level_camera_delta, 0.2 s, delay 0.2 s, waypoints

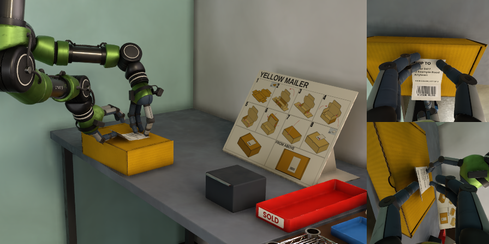R -207 474 1672, 54 39 75, 37 -91 21, 33, tips 0 -27 146, 12 23 147, -12 24 147. L -131 503 1735, 0 100 0, 58 0 -81, 31, tips 0 25 145, 12 -23 147, -12 -22 147. Base. Camera 1398, 0 27 96, 100 0 0

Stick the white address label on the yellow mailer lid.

R497499497499500499494t500507498i500500499m500500500 L499507502500500500505t500502502i500498501m500497501 B500500500
